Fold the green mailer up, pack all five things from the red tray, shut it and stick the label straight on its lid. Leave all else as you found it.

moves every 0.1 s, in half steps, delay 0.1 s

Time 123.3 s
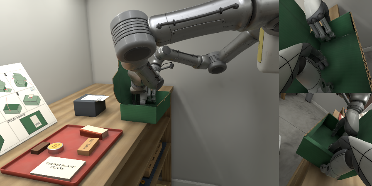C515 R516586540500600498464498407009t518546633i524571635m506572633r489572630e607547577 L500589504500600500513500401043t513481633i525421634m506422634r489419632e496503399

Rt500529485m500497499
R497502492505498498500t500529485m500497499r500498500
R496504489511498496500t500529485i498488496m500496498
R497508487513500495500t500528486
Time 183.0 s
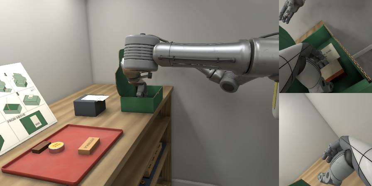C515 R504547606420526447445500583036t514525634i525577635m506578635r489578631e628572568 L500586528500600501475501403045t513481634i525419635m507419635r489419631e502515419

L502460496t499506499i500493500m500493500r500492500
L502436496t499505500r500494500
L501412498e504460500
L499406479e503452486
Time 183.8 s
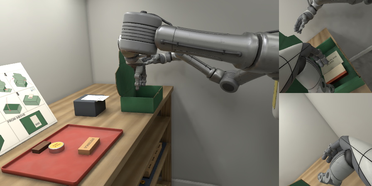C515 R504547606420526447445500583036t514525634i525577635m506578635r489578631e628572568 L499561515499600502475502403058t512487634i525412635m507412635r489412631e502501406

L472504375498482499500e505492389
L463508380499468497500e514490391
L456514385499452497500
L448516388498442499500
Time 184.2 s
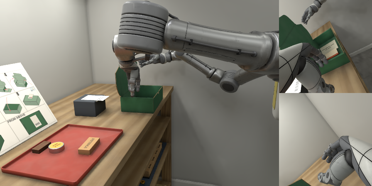C515 R504547606420526447445500583036t514525634i525577635m506578635r489578631e628572568 L492562490500600502493502400058t512487634i525412635m507412635r489412631e503498381

L446518393498436499500
L444518397500432500500
L443518398500432500500
L443518398498432499500
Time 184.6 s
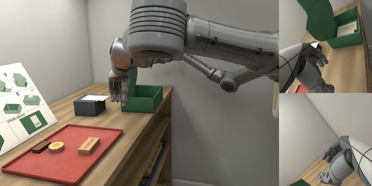C515 R504547606420526447445500583036t514525634i525577635m506578635r489578631e628572568 L479566467499600502540502409058t512487634i525412635m507412635r489412631e510498360

L443518398497432501500
L443516398499432502500e522506460
L443516398499430502500
L445516404499434502500
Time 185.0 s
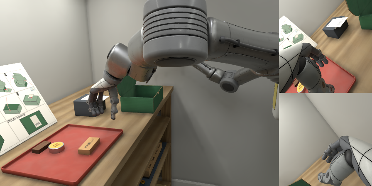C515 R504547605420527447445500583036t514525634i525577635m506578635r489578631e627572568 L466570445499600502580502440058t512487634i525412635m507412635r489412631e516500347

L447518409498438499500
L459522429498452499500
L476536457497470501500
L492534480497486501500
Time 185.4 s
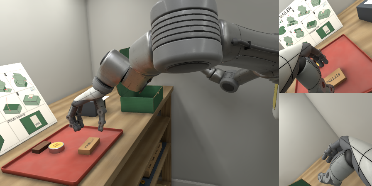C515 R504547605420527447445500583036t514525634i525577635m506578635r489578631e627572568 L456575428499600501597501476058t512487634i525412635m507412635r489412631e519502342

hold
L501502498
L502498501
hold
hold
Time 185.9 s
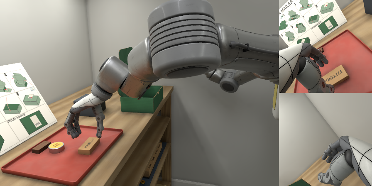C515 R504546605420527447445500583036t514525634i525577635m506578635r489578631e627572568 L455578427499600500598501480058t512487634i525412635m507412635r489412631e518504342

hold
L504498502
L503498504
hold
hold
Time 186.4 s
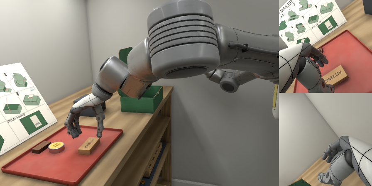C515 R504547605420527447445500583036t514525634i525577635m506578635r489578631e627572568 L455578427499600500598501480058t512487634i525412635m507412635r489412631e518504342

hold
L504518500
L505540503500502500500
L504546502e488520512
L503538499e489514513
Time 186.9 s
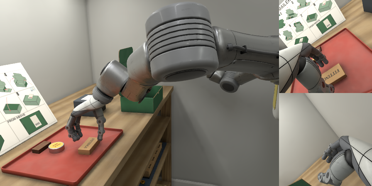C515 R504546605420527447445500583036t514525634i525577635m506578635r489578631e627572568 L456583427499600500598501479058t512487634i525412635m507412635r489412631e517506343

L504520502
hold
hold
hold
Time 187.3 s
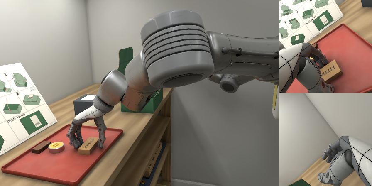C515 R504547605420527447445500583036t514525634i525577635m506578635r489578631e627572568 L456588428499600500598501479058t512487634i525412635m507412635r489412631e516508344

L501500498t501497500i500502500m500502500r500502500
Lt501493500i500505500m500505500r500505500
Lt502490500i500509500m500509500r500508500
L503496499t502489500i500510500m500510500r500510500
Lt502490500i500511500m500511500r500511500
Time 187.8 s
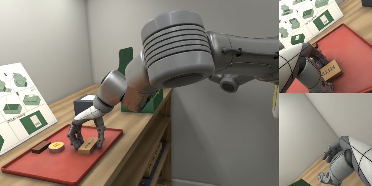C515 R504547605420527447445500583036t514525634i525577635m506578635r489578631e627572568 L455588427499600500598501479047t513481634i525417635m507417635r489416631e516508344

L502498501t500500499i499500500m500501500r500506500
Lt500493498i499502499m500500499r500501500
L502496501t501484496i499505498m499501498r500502499
L503486499t501481496i499509498m499504498
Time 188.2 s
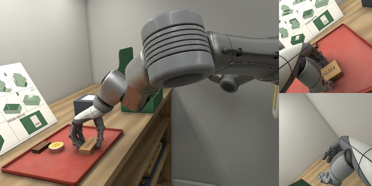C515 R504547605420527447445500583036t514525634i525577635m506578635r489578631e627572568 L455588427499600500598501479038t514477634i525423635m507423635r489424632e516508344

L503474499t501483496
L504456500t501482496i499511498m500507499
L504444502t501482496
L503460499t501482496m500506499
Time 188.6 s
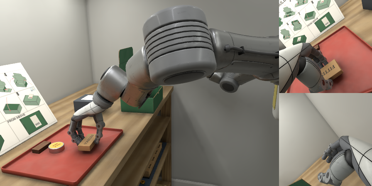C515 R504547605420527447445500583036t514525634i525577635m506578635r489578631e627572568 L455583427499600500598501479035t515474634i524423635m506423635r489424631e517506343

Lt501482496
Lt501482496
L502498501t501482496
L504494502t501482495
